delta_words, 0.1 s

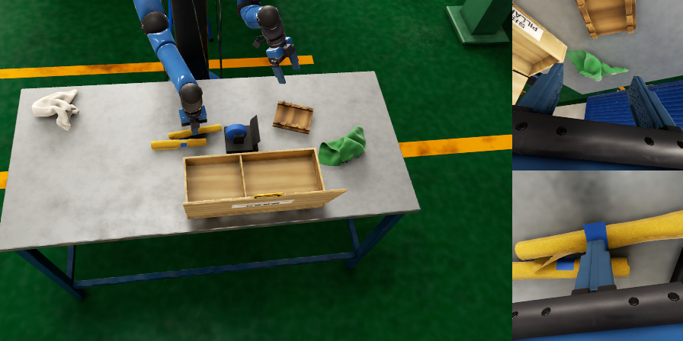R -132 1417 941, 0 100 0, 96 0 26, 0. L 213 1217 1077, 42 85 -32, 61 0 79, 80. Base. Camera 2312, 7 88 48, 100 -8 0

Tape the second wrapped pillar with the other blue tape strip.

R left 2 away 1 tipaway 0 L near 1 B500500500
